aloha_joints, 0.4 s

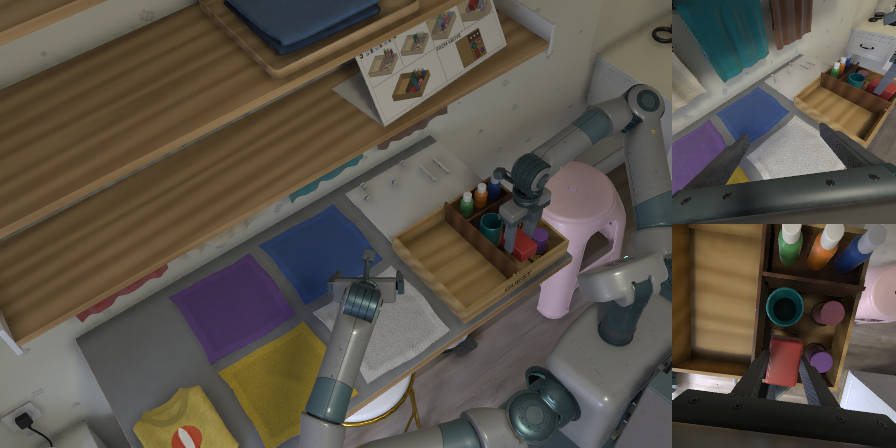R joints 120 42 -96 131 -63 87 -86, 417 -168 91, -1 0 -100, -13 -99 0, 54. L joints 106 69 -67 125 -76 73 -161, 532 244 230, 51 -50 -70, -70 -71 0, 128. Torso joints 547. Base. Camera -200 830 1588, 52 -36 -78, -66 -75 -8
[1.844, 1.199, -1.166, 2.189, -1.335, 1.267, -2.809, 1.00, 2.095, 0.738, -1.670, 2.279, -1.107, 1.518, -1.505, 0.42, 0.547, 0.000, 0.000, 0.000]

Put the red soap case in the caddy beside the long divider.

[1.842, 1.200, -1.166, 2.191, -1.337, 1.265, -2.809, 1.00, 2.047, 0.738, -1.717, 2.335, -1.192, 1.460, -1.477, 0.40, 0.548, 0.000, 0.000, 0.000]
